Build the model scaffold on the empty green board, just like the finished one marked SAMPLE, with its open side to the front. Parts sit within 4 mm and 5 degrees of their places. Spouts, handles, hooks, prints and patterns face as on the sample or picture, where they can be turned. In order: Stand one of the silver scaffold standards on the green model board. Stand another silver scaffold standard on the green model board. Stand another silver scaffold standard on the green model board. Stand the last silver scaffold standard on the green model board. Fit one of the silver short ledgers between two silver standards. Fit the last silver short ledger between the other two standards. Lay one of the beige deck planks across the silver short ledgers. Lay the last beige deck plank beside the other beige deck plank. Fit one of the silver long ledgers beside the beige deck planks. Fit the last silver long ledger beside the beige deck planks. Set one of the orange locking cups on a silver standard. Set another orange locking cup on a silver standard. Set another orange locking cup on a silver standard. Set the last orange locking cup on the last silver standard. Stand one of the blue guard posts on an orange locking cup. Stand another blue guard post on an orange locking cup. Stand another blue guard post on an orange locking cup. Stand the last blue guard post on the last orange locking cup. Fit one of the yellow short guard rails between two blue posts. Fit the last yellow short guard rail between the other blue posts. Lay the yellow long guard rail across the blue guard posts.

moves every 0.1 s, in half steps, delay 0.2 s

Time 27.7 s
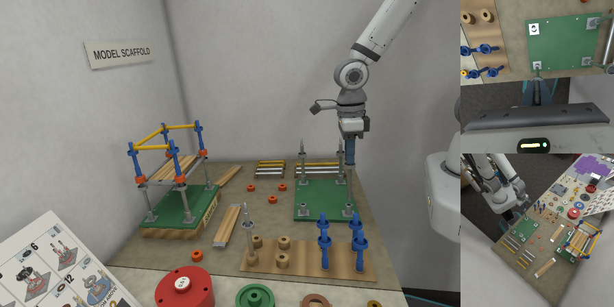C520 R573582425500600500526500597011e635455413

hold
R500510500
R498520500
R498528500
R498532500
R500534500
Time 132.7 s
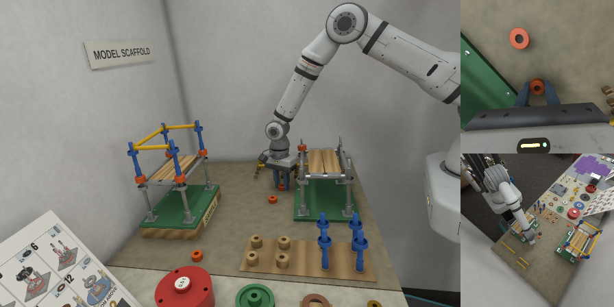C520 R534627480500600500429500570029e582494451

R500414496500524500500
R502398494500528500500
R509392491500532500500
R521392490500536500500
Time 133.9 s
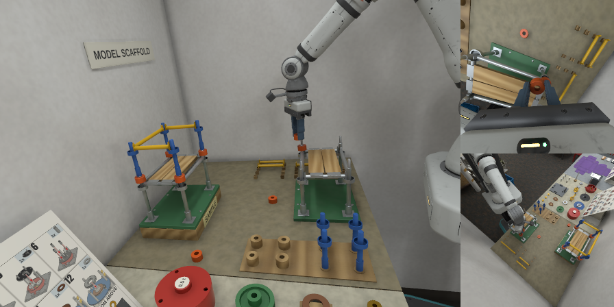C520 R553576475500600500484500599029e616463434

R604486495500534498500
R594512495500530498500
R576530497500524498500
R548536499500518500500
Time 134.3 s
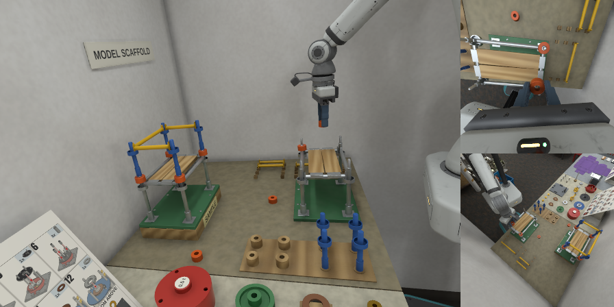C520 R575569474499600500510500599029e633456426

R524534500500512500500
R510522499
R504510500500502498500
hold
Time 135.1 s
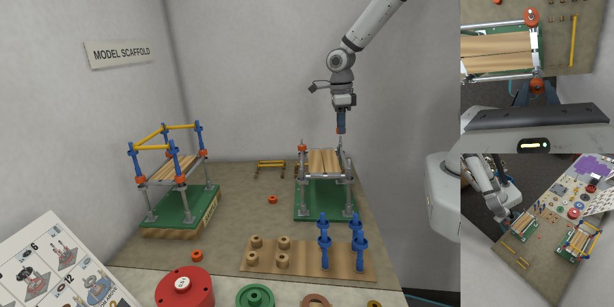C520 R587577473500600500525500597029e636456425

R498514500
R496528500
R496540500
R498544500
R500542500
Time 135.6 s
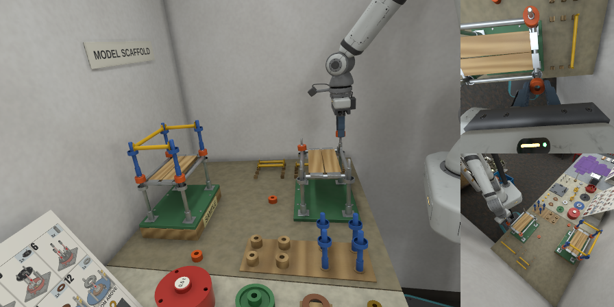C520 R586580473500600500525500597029e634456427

R502536500
R502526500
R500516500
R500508500
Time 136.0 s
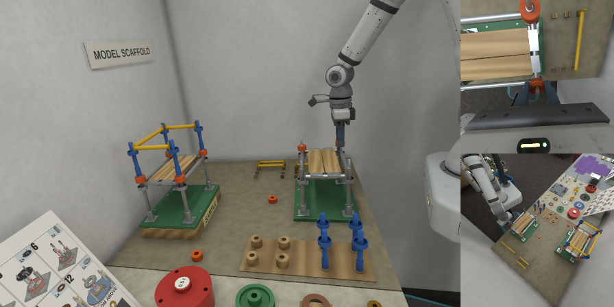C520 R586589473500600500525500597029e629459432

hold
hold
R500500500500500500511
hold
hold
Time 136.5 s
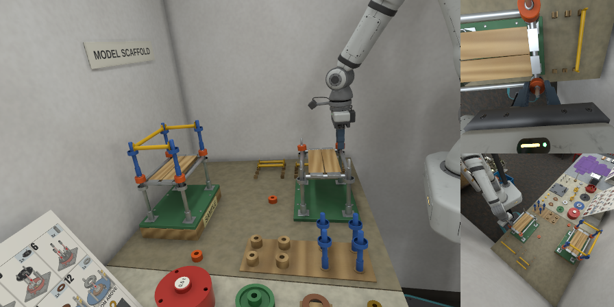C520 R586590473500600500525500597029e628459433

R500500500
R500492500
R500478500
R492458495500500502500
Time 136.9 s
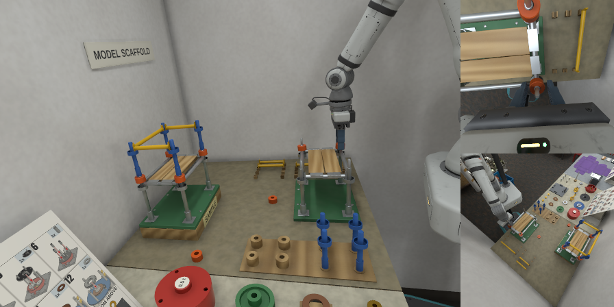C520 R586590473500600500525500597040e628459433

R475444488
R450442475500500504510
R425452461
R408472450500500504500
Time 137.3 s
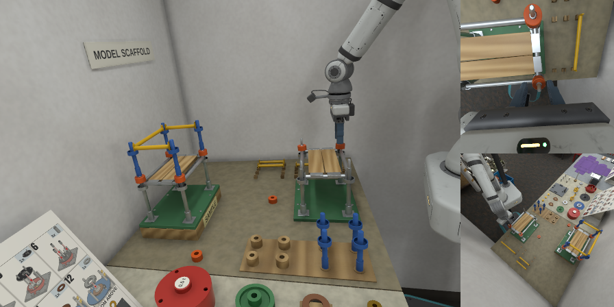C520 R584583472499600500525500597040e631457429

R402494445500500504500
R402512443500500504500
R404520443500500506500
R404526441500500506500
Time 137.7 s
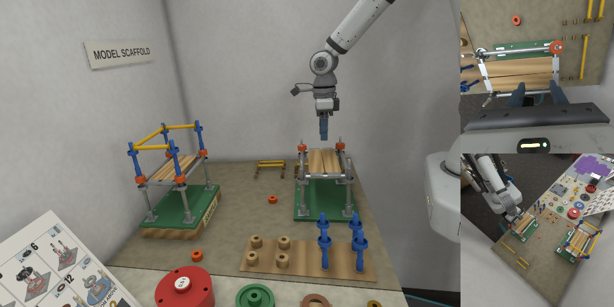C520 R566576463497600501525500597050e628457425

R406530440500500506500
R404534443500500506500
R404536443500500506500
R406534440500500506500
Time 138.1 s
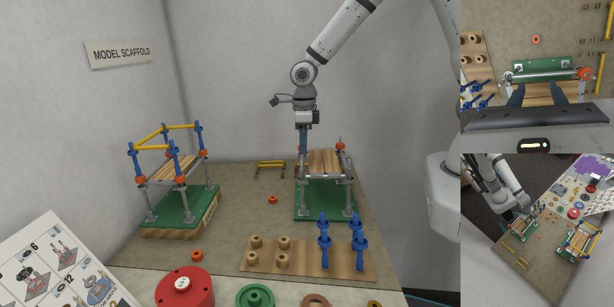C520 R546581451494600502525500597050e615462424

R406534440500500506500
R406532440500500506500
R406530440500500506500
R406528440500500506500
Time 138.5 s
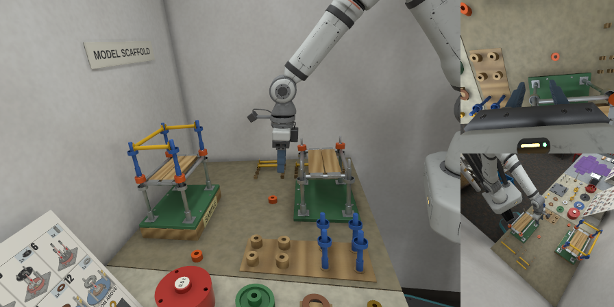C520 R526588438491600503525500597050e600469422

R406526440502500506500
R406528440502500506500
R406532440500500506500
R406536444500500506500
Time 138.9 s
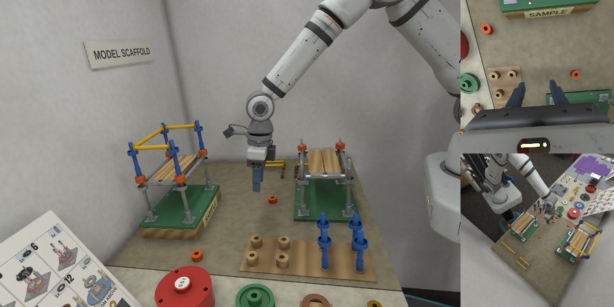C520 R506594426487599504525499597050e586478417

R406538444500500506500
R408542444500500506500
R410544446500500506500
R414546450
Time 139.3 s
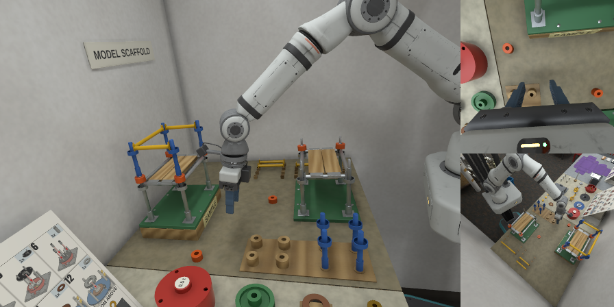C520 R486601414484599505525499597050e573492411

R423546455500500504500
R437542466500500504500
R458532477500500504500
R475522488
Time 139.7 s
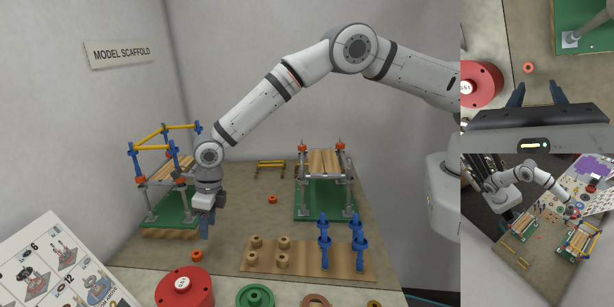C520 R468610403482598505525500597050e562510405

R490512495
hold
R500500500
hold
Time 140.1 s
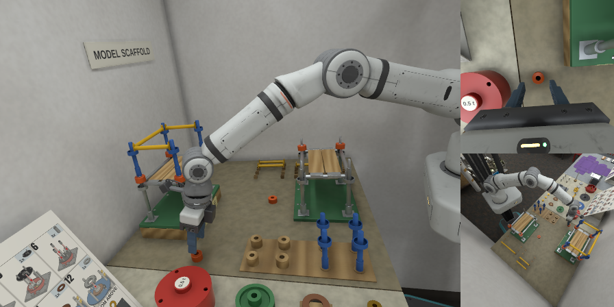C520 R462615399480598505525500597050e558519403

hold
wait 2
R496512504
R492526507
R490544507
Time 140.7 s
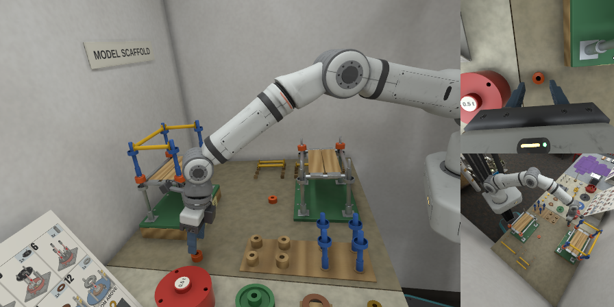C520 R462615399480598505525500597050e558519403

R488548505
R492540503
R494524502
hold
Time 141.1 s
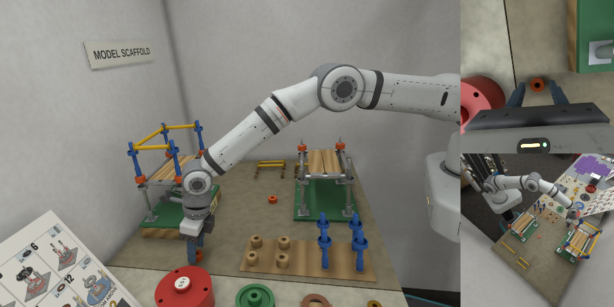C520 R460624401480598505526500597050e555526403

hold
hold
R500500498500500500460
R500500500500500500460
R502500500500500500460
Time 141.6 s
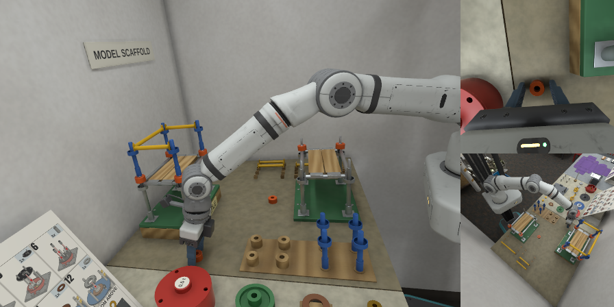C520 R459626401480598505526500597050e555529404

R502498500500500500460
R500498500500500500462
hold
R500500500
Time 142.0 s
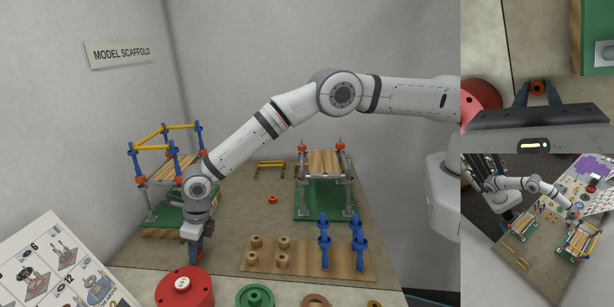C520 R459626401480598505526500597030e555529404

hold
R502490500
R502476500
R512454505
R531434514
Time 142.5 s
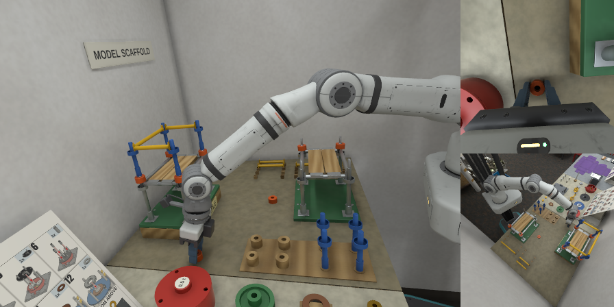C520 R459626401480598505526500597030e555529404

R552420522
R568420529
R578426533
R585430536
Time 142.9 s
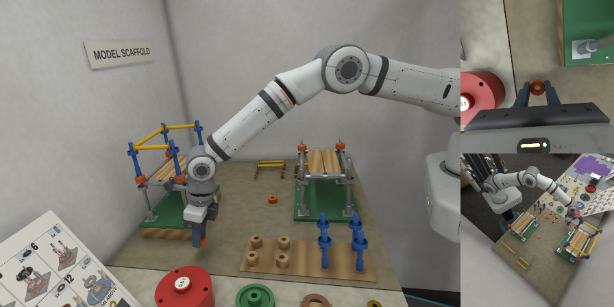C520 R465614403480598505525500597030e560514405

R587432536
R583430534
R581428534
R579426537
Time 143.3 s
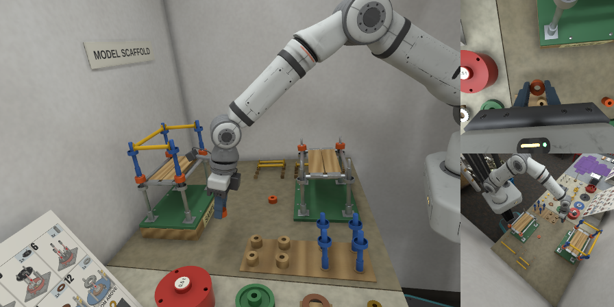C520 R482599410479598505525500597030e573492409

R579426537
R581428536
R587438536
R593448538
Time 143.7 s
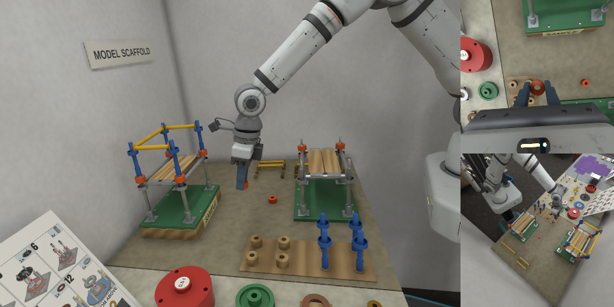C520 R499584418479598505525500597030e589476412

R599464537
R603480539
R599496537
R590508532
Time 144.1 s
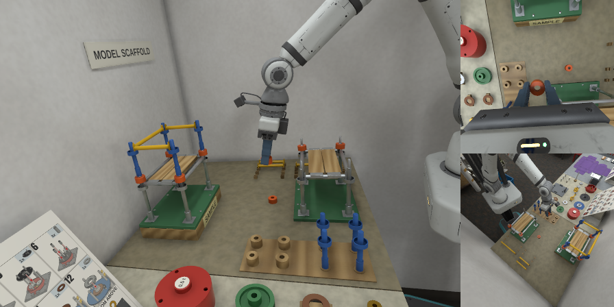C520 R518573425480598505525500597030e607464415

R574516525
R551518516
R529516510
R512510505
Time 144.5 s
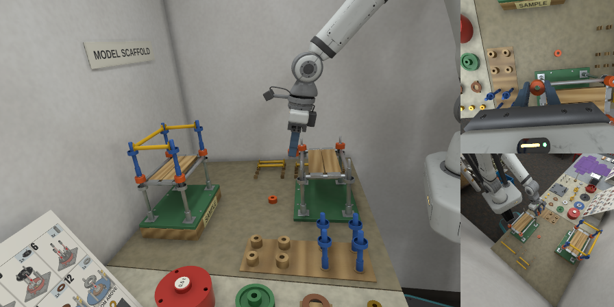C520 R537574432480598505525500597030e621459416

R504506502
R500502500
hold
hold
